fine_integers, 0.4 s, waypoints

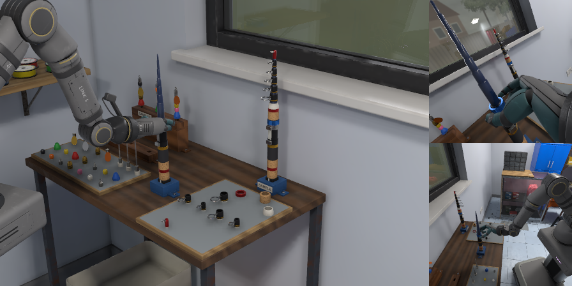R 590 -135 198, 92 26 -30, 27 -96 0, 26, tips 13 13 105, 12 66 106, 5 37 63. Base. Camera -677 -905 748, 83 41 -38, 43 -90 -2
58959,-13516,19802,-23834,-3257,-17576,2575,1273,1272,10466,1239,6558,10556,539,3655,6275,0,0,0

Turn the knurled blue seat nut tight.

59198,-13658,19822,-21392,-7258,-15811,2577,1245,1205,10494,1234,6550,10557,537,3654,6262,-9,13,0
